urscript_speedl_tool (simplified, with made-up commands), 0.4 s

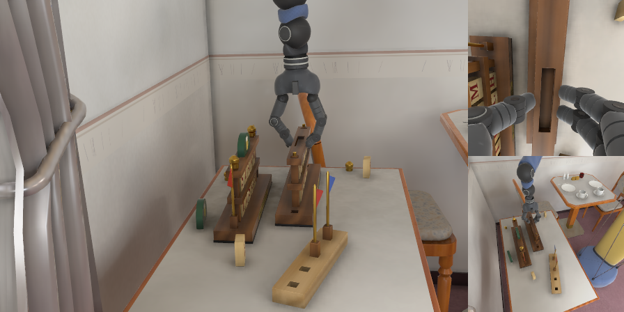R 147 385 1378, 3 100 0, 98 -3 -20, 28, tips 0 -25 176, 15 25 178, -15 25 178. Base. Camera 541, -1 29 96, 100 5 0

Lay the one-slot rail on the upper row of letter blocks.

speedl(in_tool([0.000, 0.000, 0.000, 0.00, 0.00, 0.00]), a=5)
rq_move(198)
set_thumb([0.000, -0.076, 0.026])
set_index([0.000, 0.064, 0.020])
set_middle([0.000, 0.067, 0.020])
set_base([0.000, 0.000, 0.000])
